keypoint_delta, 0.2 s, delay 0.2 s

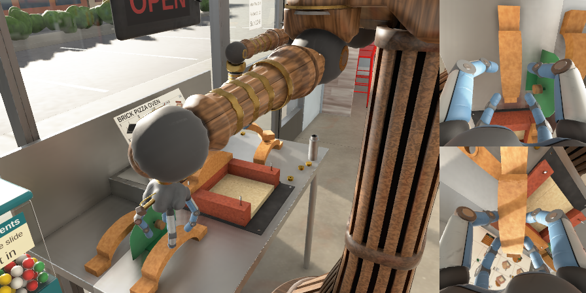R 43 525 1313, -3 100 3, -54 1 -84, 74, tips 0 -50 178, 45 1 178, 3 44 178, -47 -2 178. L -178 664 821, -7 100 4, -96 -6 -27, 92, tips 0 56 179, 56 0 179, 0 -56 179, -56 0 179. Base. Camera 787, -2 43 90, 100 4 0

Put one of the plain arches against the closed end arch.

R487490460465499499523501506t500514495i481487492m486482492r521512492 L500500500504500501496500499i500499500m500500500r500500500 B500500500
